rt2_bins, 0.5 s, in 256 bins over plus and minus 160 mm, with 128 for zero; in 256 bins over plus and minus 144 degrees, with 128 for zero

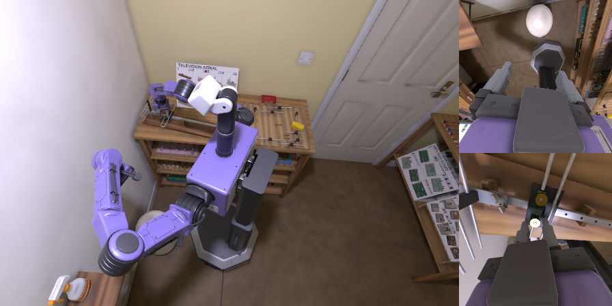R 604 -315 101, 0 0 -100, -81 -59 0, 29. L 380 251 323, 0 0 -100, 0 -100 0, 94. Base. Camera -140 479 1233, 18 -53 -83, -91 -41 6

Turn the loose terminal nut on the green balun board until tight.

0 127 128 128 128 128 134 255 128 128 128 128 128 128 0 128 128 128
